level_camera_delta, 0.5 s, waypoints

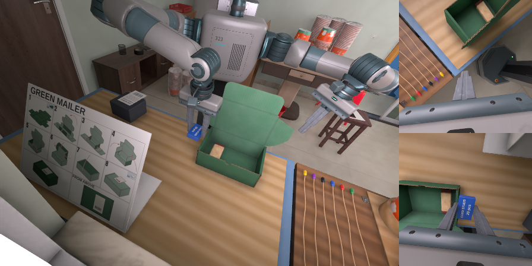R 47 447 506, 4 99 11, -90 -1 43, 44. L 453 411 530, -24 97 3, -56 -17 81, 0. Base. Camera 585, 8 67 74, 99 -13 0

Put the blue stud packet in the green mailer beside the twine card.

R640508456500494498498 L500500500500500500500 B500500500
